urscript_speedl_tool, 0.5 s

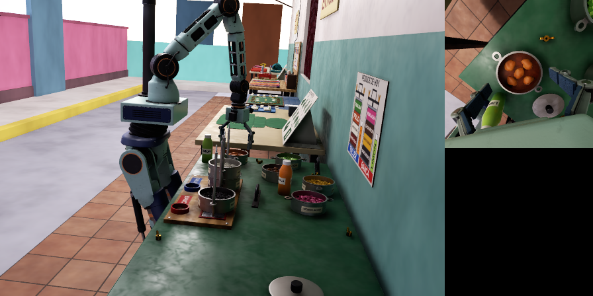R 86 470 1870, 0 100 0, 83 0 -55, 137. Base. Camera 548, 1 25 97, 100 -5 0

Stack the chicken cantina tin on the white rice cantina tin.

speedl(in_tool([0.001, 0.004, 0.056, 0.00, 0.00, 0.00]), a=5)
rq_move(0)
set_base([0.000, 0.000, 0.000])
